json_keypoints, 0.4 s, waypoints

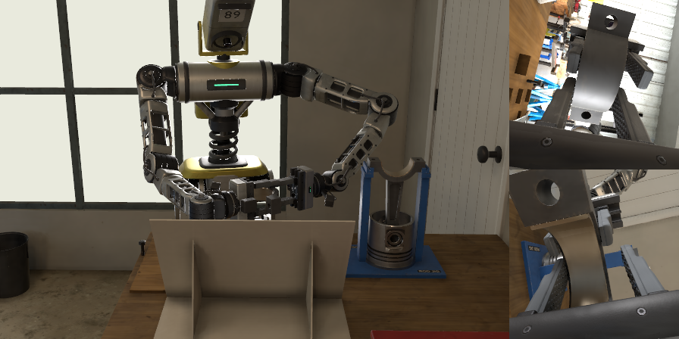R 460 84 193, -35 94 0, -1 -1 100, 60. L 429 83 185, 36 -93 -1, 1 -1 100, 42. Base. Camera 1928 -198 737, -94 15 -30, 15 99 0
{"right": {"points": [502.0, -28.8, 192.9, 460.9, 84.1, 153.4, 460.0, 83.4, 233.3]}, "left": {"points": [386.8, 194.7, 186.1, 429.7, 82.2, 215.6, 429.3, 82.9, 153.7]}, "base": [0.0, 0.0, 0.000]}

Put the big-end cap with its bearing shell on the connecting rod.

{"right": {"points": [501.1, -29.9, 190.8, 459.8, 82.9, 151.1, 459.5, 82.6, 231.0]}, "left": {"points": [387.6, 193.8, 189.4, 429.7, 81.7, 216.3, 430.2, 81.4, 164.7]}}
